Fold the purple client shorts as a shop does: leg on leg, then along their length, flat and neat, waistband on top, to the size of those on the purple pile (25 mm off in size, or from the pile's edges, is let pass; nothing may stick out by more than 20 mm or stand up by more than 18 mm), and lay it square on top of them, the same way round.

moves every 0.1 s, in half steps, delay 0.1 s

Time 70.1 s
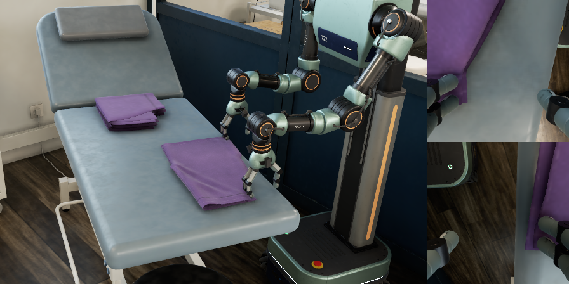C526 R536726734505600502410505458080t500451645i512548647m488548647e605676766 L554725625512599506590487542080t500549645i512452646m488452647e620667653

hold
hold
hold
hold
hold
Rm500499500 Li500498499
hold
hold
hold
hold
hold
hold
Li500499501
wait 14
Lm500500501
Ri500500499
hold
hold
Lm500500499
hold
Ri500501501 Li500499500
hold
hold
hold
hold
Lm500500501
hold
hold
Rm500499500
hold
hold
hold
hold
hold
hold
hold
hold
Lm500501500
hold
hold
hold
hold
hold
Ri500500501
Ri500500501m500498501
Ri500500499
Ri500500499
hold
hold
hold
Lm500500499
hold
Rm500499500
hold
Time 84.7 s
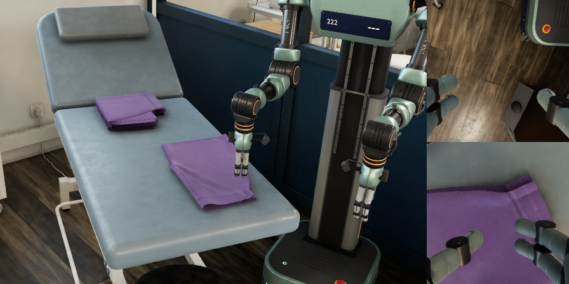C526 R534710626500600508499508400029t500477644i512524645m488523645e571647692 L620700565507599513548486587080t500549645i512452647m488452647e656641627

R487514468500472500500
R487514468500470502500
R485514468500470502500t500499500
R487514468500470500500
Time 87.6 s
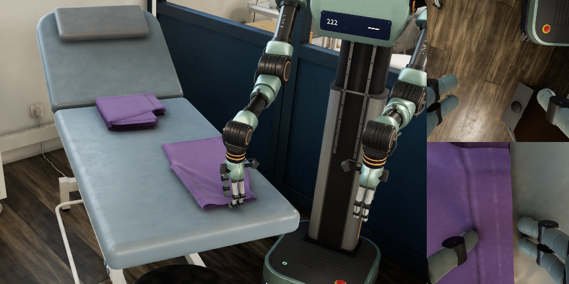C526 R527727611497600506542507409040t500471645i512528646m488528647e560638674 L620700565507599513548486587080t500549645i512452647m488452647e656641627

R502506502
R502498502
hold
hold
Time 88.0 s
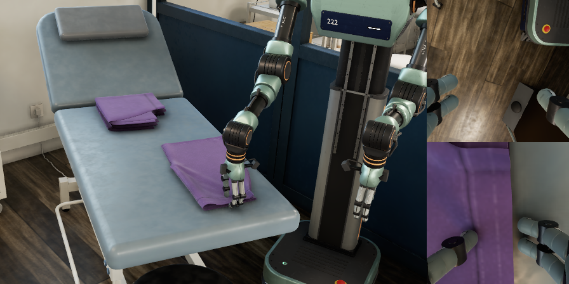C526 R527727610497600506542507409040t500471645i512528646m488528646e560637673 L620700565506599513548486587080t500549645i512452647m488452647e656641627

hold
hold
hold
hold
R500502504
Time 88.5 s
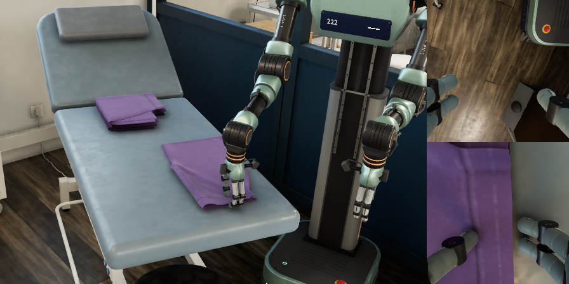C526 R527727611497600506542507409040t500471645i512528646m488528646e560637673 L620700565506599513548486587080t500549645i512452647m488452647e656641627

hold
R500502504
R502504504
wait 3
R500504504t500504500i500496500m500496500
R500504506502500500500
Rt500505500i500496500m500496500
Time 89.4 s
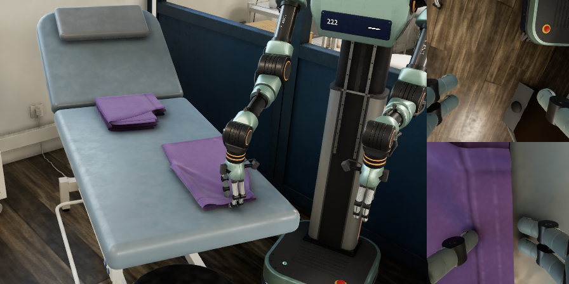C526 R527727611497600506542507409039t500471645i512527646m488528646e560637673 L620700565506599513548486587080t500549645i512452647m488452647e656641627

R500504506502500502500t500505500i500496500m500496500
R500502508502500502500i500496500m500496500
R500502508504500500500t500505500i500496500m500496500
R500504508t500505500i500496500m500496500
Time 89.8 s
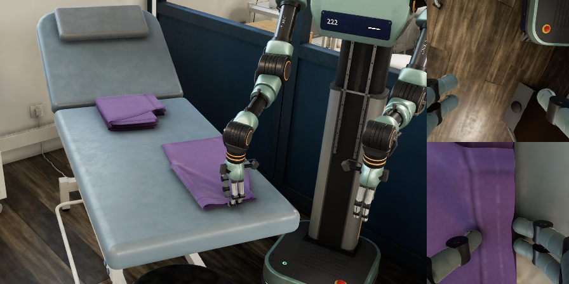C526 R526727611496600508541509409030t500475645i512522646m488523646e560637673 L620700565506599513548486587080t500549645i512452647m488452647e656641627

R500504508502500500500t500505500i500496500m500496500
R500504508502500502500t500505500i500496501m500496501
R500502508504500502500t500505500i500496500m500496500
R500504508t500505500i500495500m500495500
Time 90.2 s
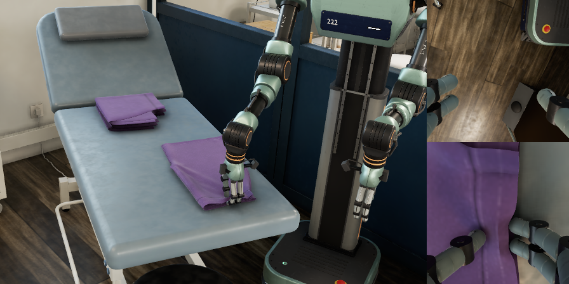C526 R526727612495599510541511410023t500479646i512519646m488519646e559637673 L620700565506599513548486587080t500549645i512452647m488452647e656641627

R498504508t500506500i500495500m500495500
R498504508502500502500t500501500i500495500m500495500
R498504508504500502500i500494500m500495500
R500502508i500494499m500494499
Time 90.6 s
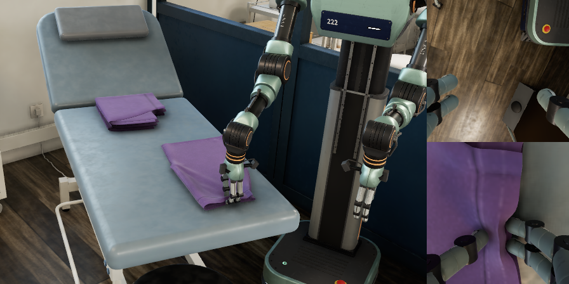C526 R526727613494599512541513410017t500482646i512516647m488516647e559637672 L620700565506599513548486587080t500549645i512452647m488452647e656641627

Ri500494499m500494499
R500504506i500494499m500494499
Ri500494500m500494500
Ri500494500
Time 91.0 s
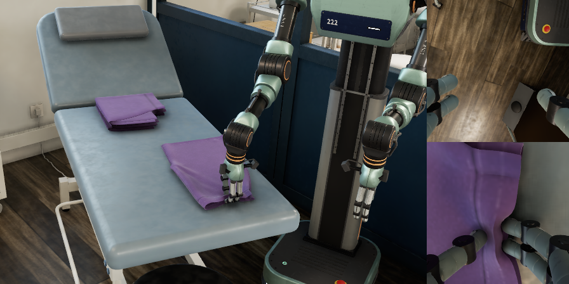C526 R526727613494599513541514410014t500480646i512512647m488511647e559636672 L620700565506599513548486587080t500549645i512452647m488452647e656641627

Ri500493499m500494499
Rt500502499i500492499m500493499
Ri500492499m500493499
Ri500495499m500493499
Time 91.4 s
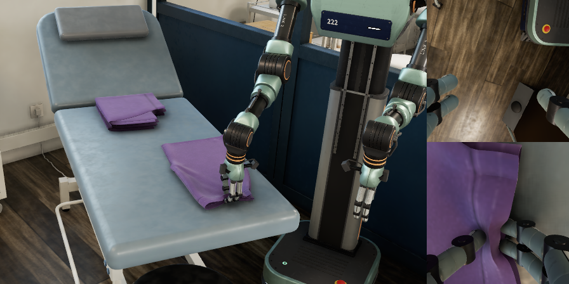C526 R526727613494599513541514410012t500479646i512508648m488508647e559636672 L620700565506599513548486587080t500549645i512452647m488452647e656641627

Rm500497499
Rt500515495i500489494m500490495
Rt500526488i500480489m500481489
Rt500534482i500473484m500475485
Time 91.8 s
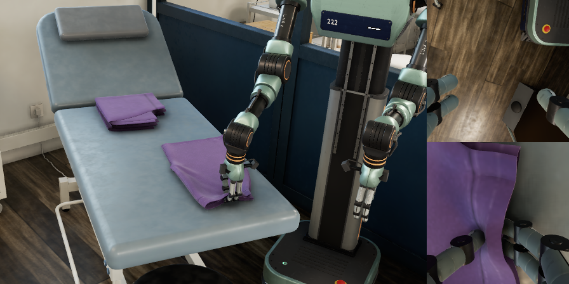C526 R526727613494599513541514410009t500480646i512506648m488505647e559636672 L620700565506599513548486587080t500549645i512452647m488452647e656641627

Rt500530484
Ri500476486
Rt500528485
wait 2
R500492502
R502484504498498498500
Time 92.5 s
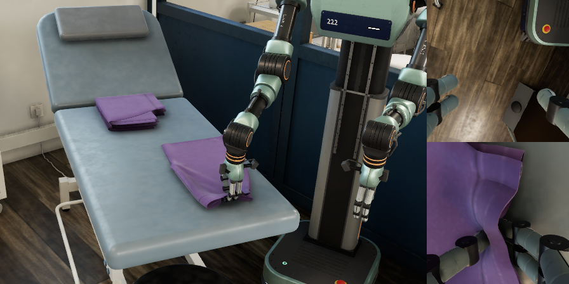C526 R525727614494599513541515410002t500485644i512504646m488504646e559636672 L620700565506599513548486587080t500549645i512452647m488452647e656641627

R502480504496496498500
R500478506
R498476506496500500500
R496474508494502498500
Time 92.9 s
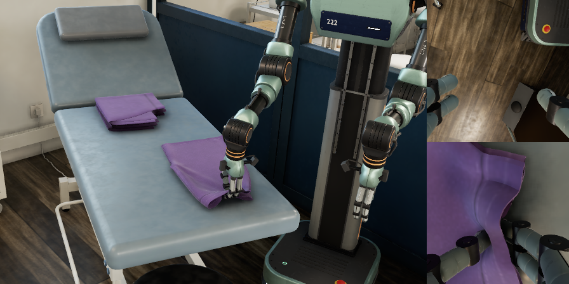C526 R526724614495599512543513411002t500486644i512504646m488504646e561639675 L620700565507599513548486587080t500549645i512452647m488452647e656641627

R494474512492500496500
R494474516494500496500
R498482512496500498500
hold
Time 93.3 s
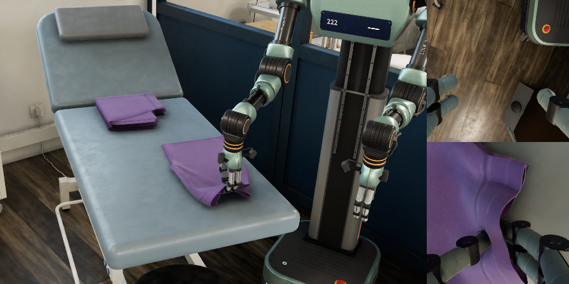C526 R524720616497600507543508410001t500486644i512504646m488504647e562642681 L620700565507599513548486587080t500549645i512452647m488452647e656641627

Ri500476486
R500498500
hold
hold
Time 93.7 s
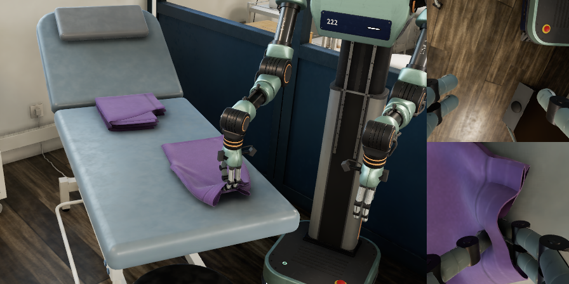C526 R524719616497600507543507410001t500486644i512503646m488504647e562642682 L620700565507599513548486587080t500549645i512452647m488452647e656641627

hold
R496482512496500500500
R489466524492502498500
R487458532490502496500
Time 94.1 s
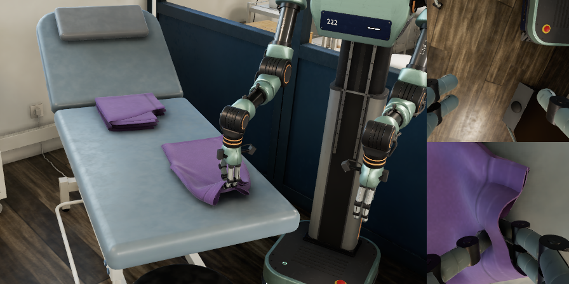C526 R524717617497600505543506410001t500486644i512503646m488504647e562643683 L620701565506599513548486587080t500549645i512452647m488452647e656641627

R485456532488500494500
R485456534488500494500
R485454536488500496500
R485452538488500496500
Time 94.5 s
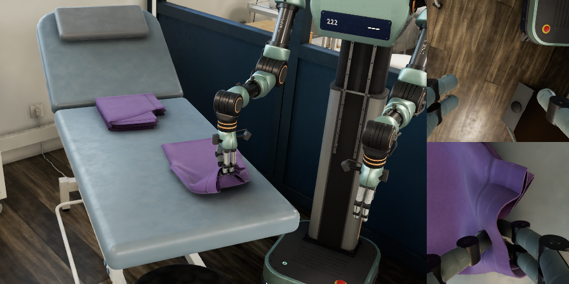C526 R521708624501600497542497409001t500486644i512503646m488504647e560646693 L620700566507599513548486587080t500549645i512452647m488452647e656641627

R483452540488500494500
R481454540490500494500
R483456540490500494500
R483458538490500496500
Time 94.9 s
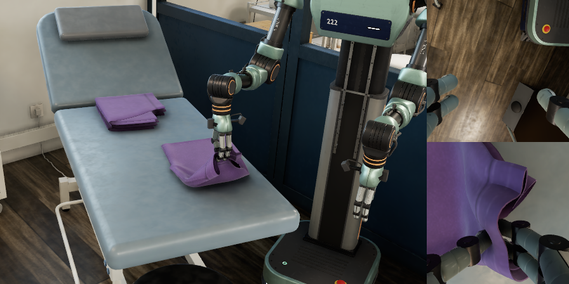C526 R517699631505599489542488410000t500486643i512504647m488505647e554647705 L620700565507599513548486587080t500549645i512452647m488452647e656641627

R485462538490500496500
R485464536490500496500
R485466536490500496500m500475485
R483468538490500496500
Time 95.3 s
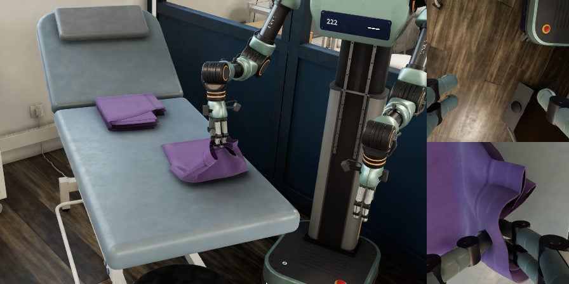C526 R514691638508598482542480411000t500487643i512504647m488505647e546645718 L620700565507599513548486587080t500549645i512452647m488452647e656641627

R485472538492500496500
R485476536492500496500
R487478534492500496500
R491486522
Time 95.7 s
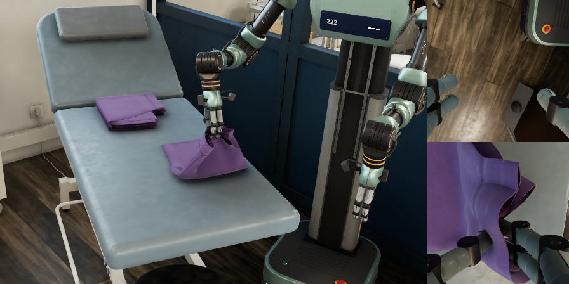C526 R510686645511597476541474413000t500487643i512504647m488505647e537639731 L620700565507599513548486587080t500549645i512452647m488452647e656641627

R498492510
hold
hold
hold
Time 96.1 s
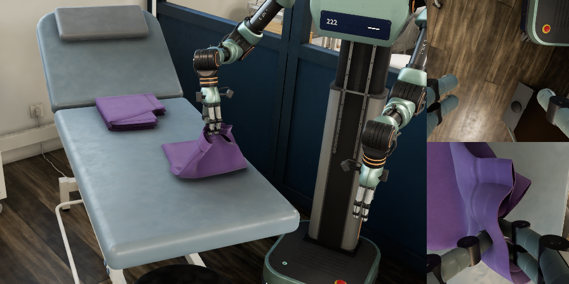C526 R510685647512596475541472413000t500487643i512504647m488505647e533635736 L620700565507599513548486587080t500549645i512452647m488452647e656641627

hold
hold
hold
hold
hold
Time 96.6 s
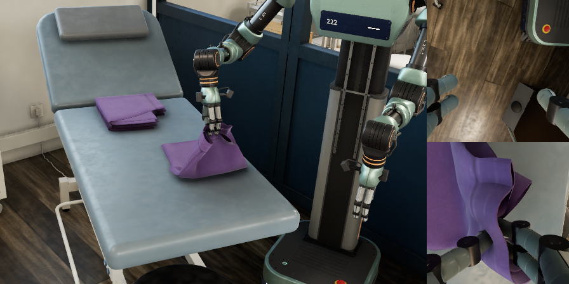C526 R510685647512596475541472413000t500487643i512504647m488505647e533635736 L620700565507599513548486587080t500549645i512452647m488452647e656641627

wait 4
B499499500
B495494500
B488483500
B479471500
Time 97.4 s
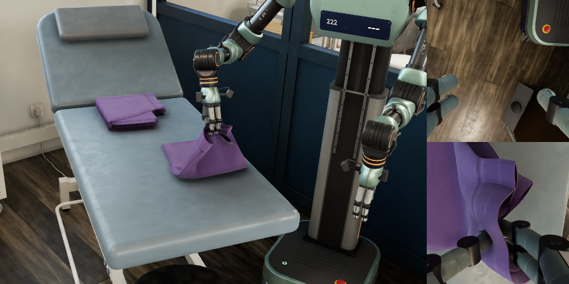C526 R509685648512596475541473413000t500487643i512504647m488505647e533635736 L619701566506599513548486586080t500549645i512452647m488452647e656641628

B471460500
B466452500
B464449500
B463448500
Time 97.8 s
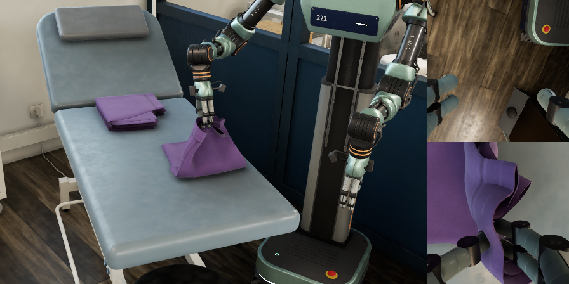C526 R502685664511596475541473413000t500487643i512504647m488505647e525635753 L612700582506599513548486587080t500549645i512452647m488452647e649641644

B465453500
B471459500
B478470500
B487482500
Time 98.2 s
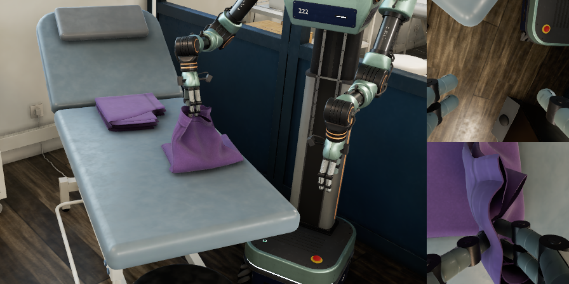C526 R491685687512596475541472413000t500487643i512504647m488505647e515635775 L601700605507599512548486587080t500549645i512452647m488452647e638641666

hold
hold
hold
hold
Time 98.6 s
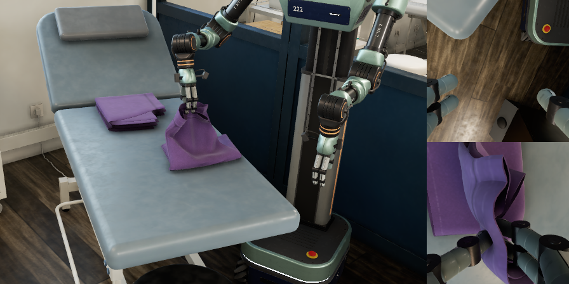C526 R489685692512596475541472413000t500487643i512504647m488505647e512635779 L599700610507599513548486587080t500549645i512452647m488452647e636641671

hold
hold
hold
hold
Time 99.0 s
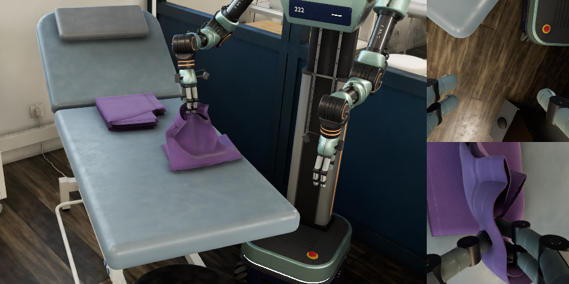C526 R489685691512596475541472413000t500487643i512504647m488505647e512635780 L599700610507599513548486587080t500549645i512452647m488452647e636641671

hold
hold
hold
hold
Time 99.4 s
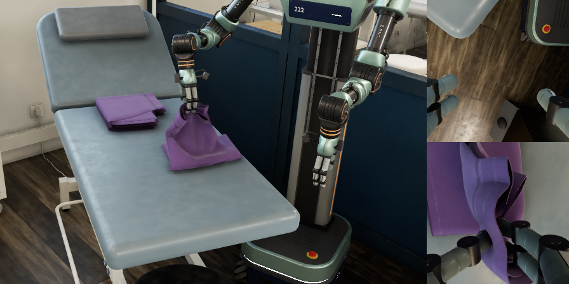C526 R489685691512596475541473413000t500487643i512504647m488505647e512635780 L599701609507599513548486587080t500549645i512452647m488452647e636641671

hold
hold
hold
hold
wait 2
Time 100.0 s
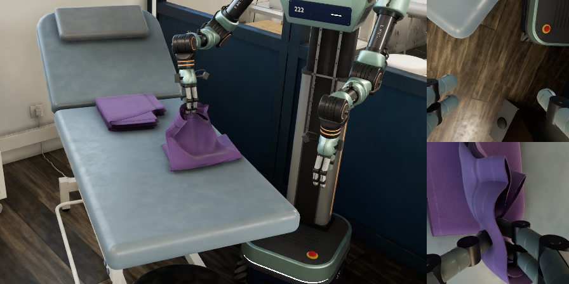C526 R489685691512596475541472413000t500487643i512504647m488505647e512635780 L599700610507599513548486587080t500549645i512452647m488452647e636641671

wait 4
R496506516492500496500
R489514530484500494500
R485520540480500492500
R485520538480500490500
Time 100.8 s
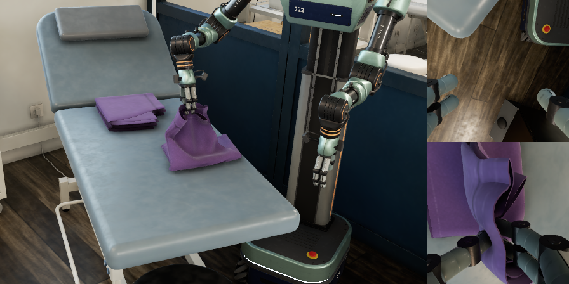C526 R488687694514595471540467414000t500487643i512504647m488505647e509631785 L599701609507599513548486587080t500549645i512452647m488452647e636641671

R485522536480500490500
R487522532480500492500
R487526532480500492500
R487528534480500492500
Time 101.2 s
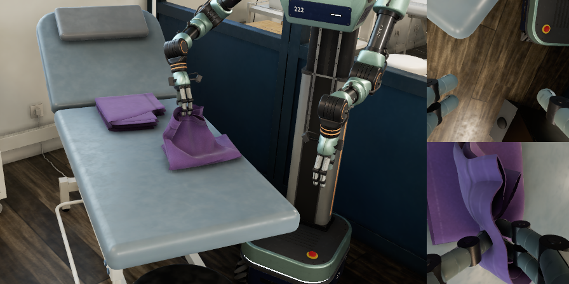C526 R485692700520588458538453420000t500487643i512504647m488505647e504621796 L599700610507599513548486587080t500549645i512452647m488452647e636641671

R487530534482502492500
R487532534482502494500
R487530530484500494500
R489530528486500496500
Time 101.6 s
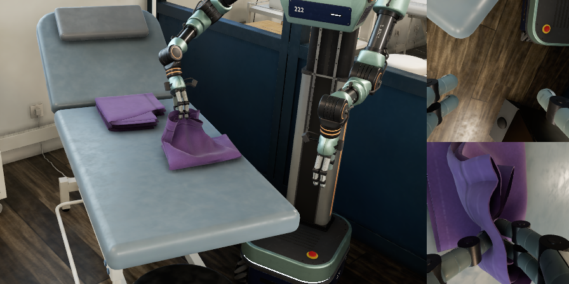C526 R482698707525581447534441427000t500488643i512504647m488505647e505617800 L599700610507599513548486587080t500549645i512452647m488452647e636641671

R491530526486500496500
R493530526488500494500
R493528524488500494500i500475485
R494526520490500496500
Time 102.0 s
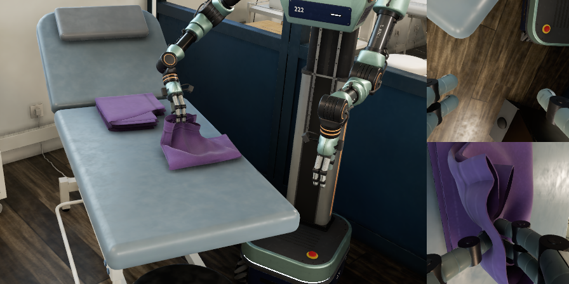C526 R479705712528574439531433433000t500488643i512504647m488505647e507620800 L599700610507599513548486587080t500549645i512452647m488452647e636641671

R494526518492500498500
R494526518494500498500
R494526518494500498500
R496522514494500498500
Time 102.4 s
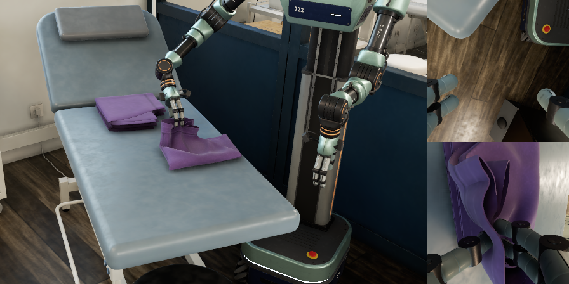C526 R477711716530569435529428437000t500488643i512504647m488505647e509625797 L599700610507599513548486587080t500549645i512452647m488452647e636641671

R500514510
hold
hold
hold
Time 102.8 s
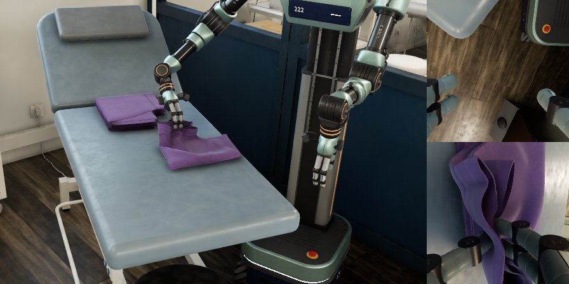C526 R477714718531567433529426439000t500488642i512504647m488505647e510627794 L599700610507599513548486587080t500549645i512452647m488452647e636641671

hold
hold
R498504508494500496500
R496512512488500494500
R496516514486500494500
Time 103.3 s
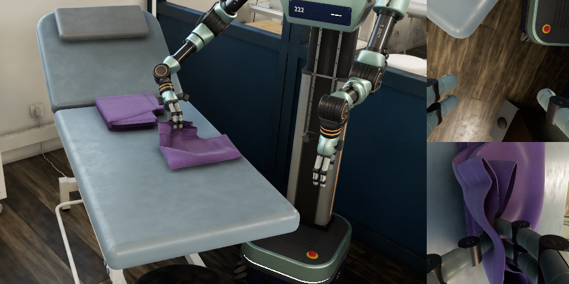C526 R476715719532565431527424441000t500488642i512504647m488505647e510627793 L599700610507599513548486587080t500549645i512452647m488452647e636641671

R496514512488500494500
R496512512488500494500
R498512510490500496500
R498514512490502496500
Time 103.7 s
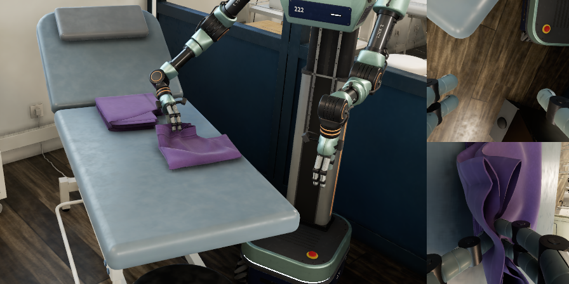C526 R475718721535557426524418448000t500488642i512504647m488505647e510631786 L599700610507599513548486587080t500549645i512452647m488452647e636641671

R498514510492500496500
R496514510492500496500
R498510508492500498500
hold
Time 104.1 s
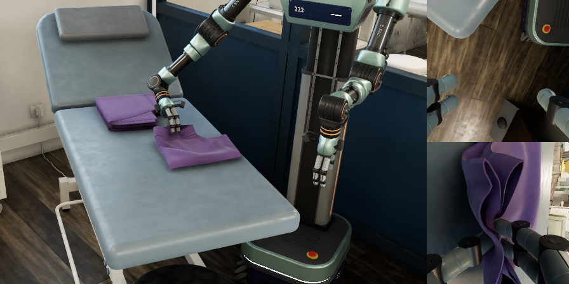C526 R474721722537551422521414453000t500489642i512504647m488505647e508633776 L599700610507599513548486587080t500549645i512452647m488452647e636641671

R504500502
hold
R502498502500500500500
R502498502
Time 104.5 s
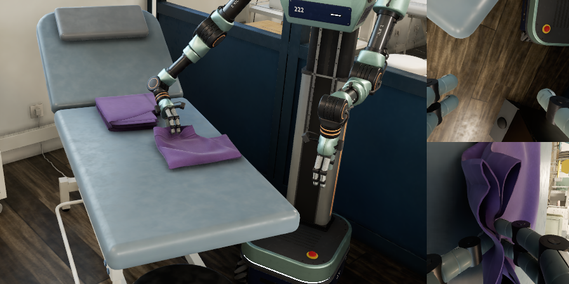C526 R474722723537550422521413455000t500489642i512504647m488505647e506633771 L599700610507599513548486587080t500549645i512452647m488452647e636641671

hold
hold
hold
hold
hold
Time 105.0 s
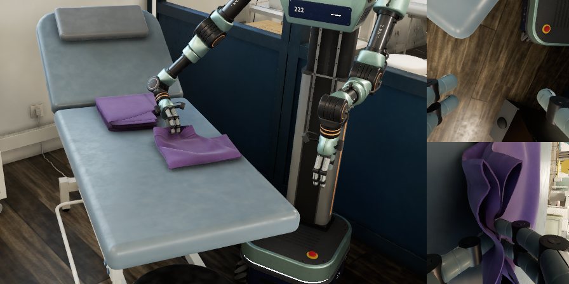C526 R474722723537550422521413455000t500489642i512504647m488505647e506633769 L599700610507599513548486587080t500549645i512452647m488452647e636641671

R502496502502500500500t500522488i500477486m500476486
R502494500504500502500t500509495i500492494m500491493
R502494502506500504500t500488502i500517500m500516499
R504492502506500504500t500476503i500530500m500527499
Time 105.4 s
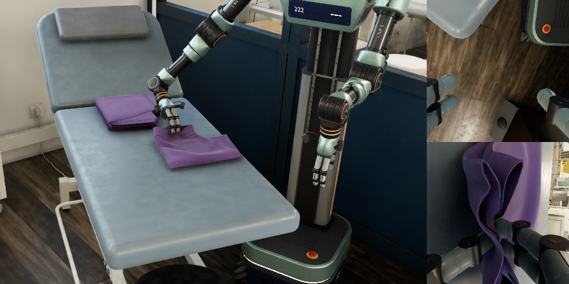C526 R474721723537552423522414453000t500488642i512505646m488507647e507633773 L599701610507599513548486587080t500549645i512452647m488452647e636641671

R502492502506500502500t500473503i500532500m500529500
R502494502506500502500t500482502i500521500m500521500
R500494502508502504500t500494501i500508500m500509500
R500494504508500504500
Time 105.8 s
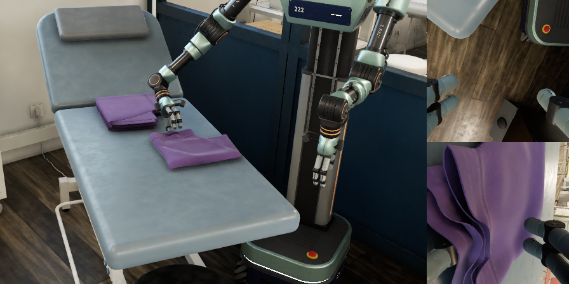C526 R474721723536556425523417449056t500462646i512535646m488535646e509633780 L599700610507599513548486587080t500549645i512452647m488452647e636641671

R500492508508500504500t500502500
R500494508510500506500
R498494512514500506500
R496492514514500506500
